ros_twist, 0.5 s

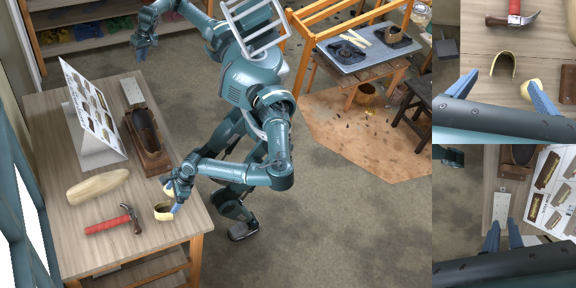R 393 -308 254, 19 0 -98, 92 35 18, 16. L 480 306 97, 34 -7 -94, -17 -98 1, 95. Base. Camera 763 1140 1476, -30 -57 -77, -91 40 7

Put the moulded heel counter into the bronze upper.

right_twist: {linear: {x: 0.000, y: 0.000, z: 0.000}, angular: {x: 0.00, y: 0.00, z: 0.00}}
right_gripper: {position: 0.016}
left_twist: {linear: {x: 0.019, y: -0.001, z: -0.115}, angular: {x: 0.02, y: -0.01, z: 0.00}}
left_gripper: {position: 0.095}
cmd_vel: {linear: {x: 0.000, y: 0.000}, angular: {z: 0.000}}
